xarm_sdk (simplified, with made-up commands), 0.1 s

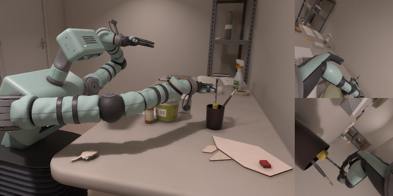R 795 236 905, 98 17 -7, -17 99 4, 0, tips 14 30 91, 17 44 92, 5 38 54. L 464 282 1087, 88 -45 -14, -44 -89 12, 81, tips 13 10 103, 18 -89 104, 3 -89 105. Camera 775 -768 1113, -26 93 -25, 96 28 1
right.set_servo_cartesian([794.6, 236.2, 904.7, 150.4, 85.3, 160.1])
right.set_gripper_position(0)
right.move_thumb(14.5, 29.9, 90.6)
right.move_index(17.0, 43.7, 92.1)
right.move_middle(5.4, 37.8, 54.0)
left.set_servo_cartesian([463.5, 282.2, 1087.4, 139.4, -79.5, 13.8])
left.set_gripper_position(850)
left.move_thumb(12.7, 10.3, 103.3)
left.move_index(17.8, -89.0, 104.3)
left.move_middle(3.4, -89.5, 105.3)

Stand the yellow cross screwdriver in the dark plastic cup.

right.set_servo_cartesian([795.0, 236.2, 899.1, 149.6, 85.4, 159.3])
right.move_thumb(14.3, 33.9, 89.0)
right.move_index(17.2, 38.9, 89.1)
left.set_servo_cartesian([463.5, 282.0, 1087.4, 139.8, -79.5, 13.4])
